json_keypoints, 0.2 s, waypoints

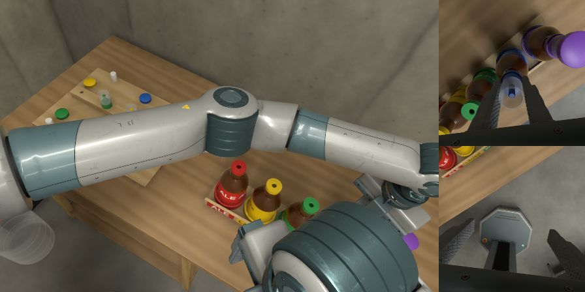R 442 -5 388, 0 0 -100, 0 -100 0, 128. L 771 66 209, 0 0 -100, 16 -99 0, 34. Base. Camera 334 -5 848, 28 48 -83, 92 -37 10
{"right": {"points": [442.7, -5.2, 508.1, 442.4, 68.7, 388.0, 442.4, -79.3, 388.1]}, "left": {"points": [771.3, 65.6, 329.2, 775.3, 39.0, 209.2, 766.8, 92.2, 209.3]}, "base": [0.0, 0.0, 0.000]}

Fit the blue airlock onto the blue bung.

{"right": {"points": [442.5, -5.3, 507.9, 442.1, 68.5, 387.8, 442.1, -79.5, 388.0]}, "left": {"points": [771.6, 65.6, 330.8, 774.9, 43.8, 210.8, 768.0, 87.2, 210.8]}, "base": [-0.2, 0.0, 0.000]}
